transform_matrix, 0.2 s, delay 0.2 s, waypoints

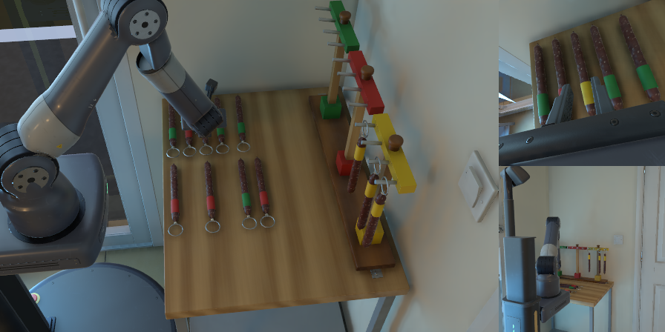R 416 311 62, -1 70 -71, 100 0 -1, 29. Base. Camera 412 -746 1078, 8 65 -75, 99 -11 1
matrix: 0.005 1.000 -0.007 0.416 0.711 0.001 0.704 0.311 0.704 -0.008 -0.711 0.062; gripper: 0.029
base: 0.000 0.000 0.000

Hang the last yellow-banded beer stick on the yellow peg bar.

matrix: -0.011 1.000 0.000 0.416 0.711 0.008 0.703 0.312 0.703 0.008 -0.711 0.043
